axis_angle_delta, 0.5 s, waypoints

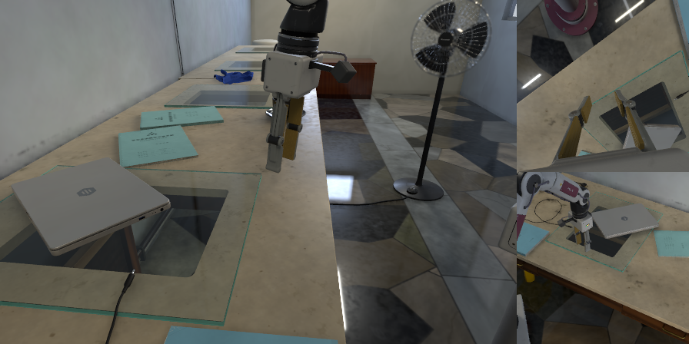R 342 -414 141, 6 -10 -99, 92 40 1, 53. Camera 716 6 379, -54 -72 -44, -79 61 -2

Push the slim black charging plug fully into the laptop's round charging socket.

position: 15.0 0.2 -3.0; rotation: 0.00 -0.20 -0.98 34.1; gripper: 2.2
